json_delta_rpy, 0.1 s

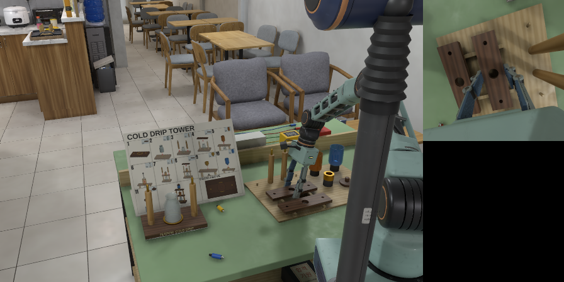R 595 145 33, -10 22 -97, 91 41 0, 55. Base. Camera -659 359 805, 91 6 -41, 6 -100 -2

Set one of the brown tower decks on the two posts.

{"arm": {"position": {"x": 0.0, "y": 0.0, "z": 4.5}, "grip": 0.33}}
